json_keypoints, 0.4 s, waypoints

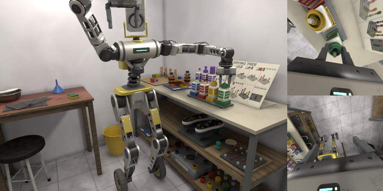R 407 -225 1291, 0 0 -100, 0 -100 0, 110. L 396 449 920, 0 0 -100, 67 74 0, 40. Base. Camera 1184 -535 1231, -85 43 -30, 46 89 -4
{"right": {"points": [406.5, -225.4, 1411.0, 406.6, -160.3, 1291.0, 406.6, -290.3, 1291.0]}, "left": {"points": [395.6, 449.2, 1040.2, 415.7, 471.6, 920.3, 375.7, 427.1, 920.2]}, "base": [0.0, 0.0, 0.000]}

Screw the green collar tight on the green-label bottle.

{"right": {"points": [406.6, -225.3, 1410.8, 406.7, -160.3, 1290.8, 406.7, -290.3, 1290.8]}, "left": {"points": [395.6, 449.3, 1040.2, 419.8, 461.3, 920.3, 371.6, 437.4, 920.2]}}
